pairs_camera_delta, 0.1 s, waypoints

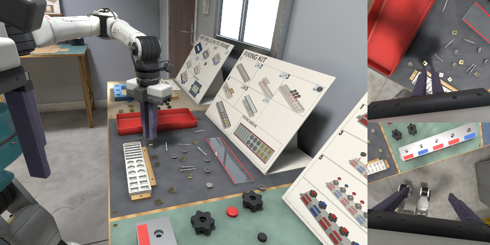R -203 91 255, -3 90 44, -16 43 -89, 128. L -105 37 743, -3 90 44, 85 26 -46, 13. Base. Camera 412, 3 -90 -44

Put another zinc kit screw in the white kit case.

R: position x=+0 y=-1 z=+1 | L: position x=+40 y=+11 z=+10 rotation rx=+0.9 ry=-26.5 rz=-13.2 | base forward=+0 left=+0 turn_left=+0.0
